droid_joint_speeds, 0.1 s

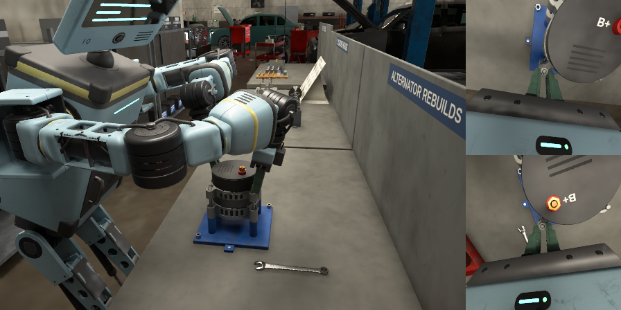R joints 115 25 -86 80 101 -100 -117, 528 -131 1001, -21 3 -98, 12 99 0, 12. L joints 126 13 -96 114 88 -83 94, 402 -11 1001, 21 -2 -98, -11 -99 0, 12. Torso joints 436. Base. Camera 569 -885 1397, -12 92 -38, 99 12 -2

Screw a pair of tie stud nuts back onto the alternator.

[-0.07, 0.29, 0.11, 0.31, 0.00, 0.33, 1.91, 1.00, -0.17, 0.30, 0.14, 0.06, 0.03, 0.24, -2.12, 1.00, 0.001, 0.000, 0.000, 0.00]
